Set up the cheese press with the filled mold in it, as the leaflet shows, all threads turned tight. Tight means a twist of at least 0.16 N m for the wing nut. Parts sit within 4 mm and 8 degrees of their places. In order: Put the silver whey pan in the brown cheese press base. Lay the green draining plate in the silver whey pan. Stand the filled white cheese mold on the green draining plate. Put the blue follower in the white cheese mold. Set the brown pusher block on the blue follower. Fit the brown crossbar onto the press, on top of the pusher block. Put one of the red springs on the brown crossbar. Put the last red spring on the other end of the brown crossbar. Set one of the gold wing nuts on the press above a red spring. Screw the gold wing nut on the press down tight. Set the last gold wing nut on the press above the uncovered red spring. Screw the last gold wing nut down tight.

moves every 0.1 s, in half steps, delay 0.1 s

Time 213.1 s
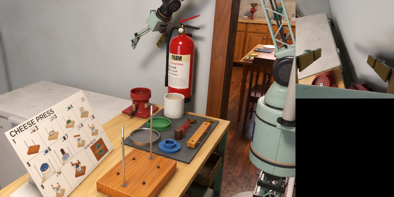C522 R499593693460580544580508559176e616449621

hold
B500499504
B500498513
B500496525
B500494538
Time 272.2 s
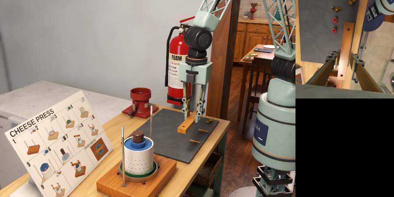C522 R552636542500600501588500452035e612455572

R455434436
R455434436
R455436436
R455438436
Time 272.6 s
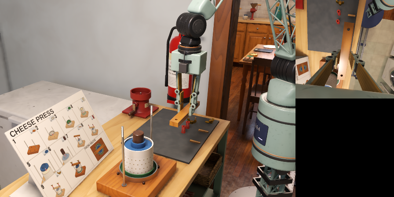C522 R542621528500600501588500452035e616454569

R453440436
R451444434
R447446434
R443450433
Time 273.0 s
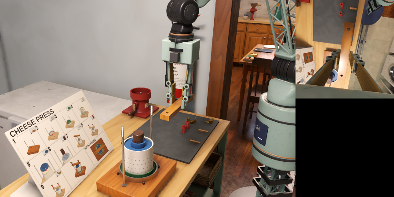C522 R532607514500600501588500452035e615456565

R439456433
R435464433
R429472433498502502500
R423484434
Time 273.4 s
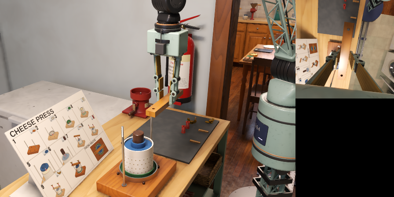C522 R519597499501600501588500452035e609461558

R421496438496500502500
R422508444
R428514453
R448516466
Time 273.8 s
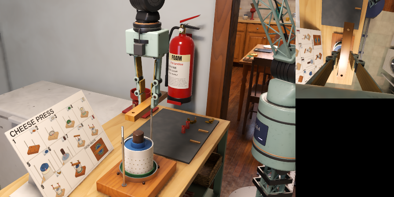C522 R502596487502600501587499452035e596472549

R469512481
R486508491
R490504496
hold
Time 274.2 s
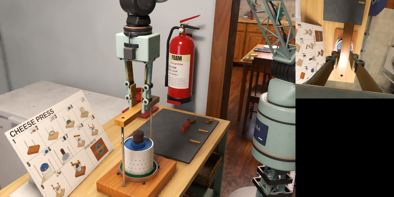C522 R496598483500600500587500451035e590478545

hold
hold
R500504500
R500508500
R500514500
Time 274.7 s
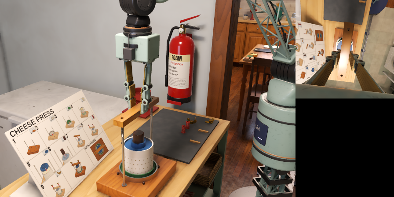C522 R496599482500600499587500451035e590478545

R500516500
R500522500
R500526500
R500534500
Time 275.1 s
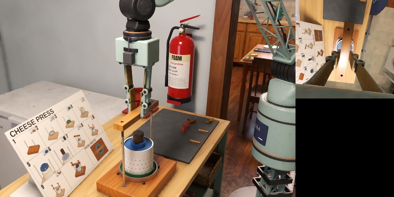C522 R496603482500600499587500451035e589479544

R500540500
R500544500
R500542500
R500532500
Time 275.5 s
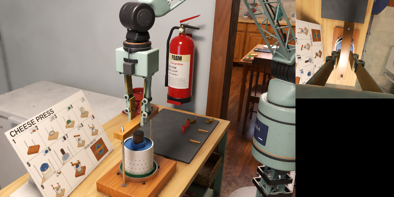C522 R496611482500600500587500451035e586482543

R500524500
R502518500
R500512500500500500513
hold
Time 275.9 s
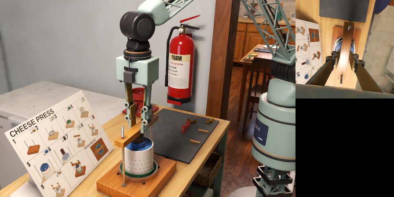C522 R496618482500600499587500451035e585483542

R500502500
hold
hold
hold
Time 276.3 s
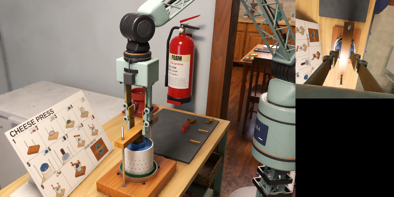C522 R496618482500600499587500451048e585484542

hold
hold
R502490502502500500500
R506478502
R522460505504496502500
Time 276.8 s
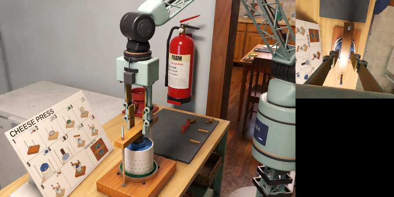C522 R496617483500600500587500451048e585483542

R536446512508490502497
R555436517512486501500
R567438525516482501500
R572454535520478501500
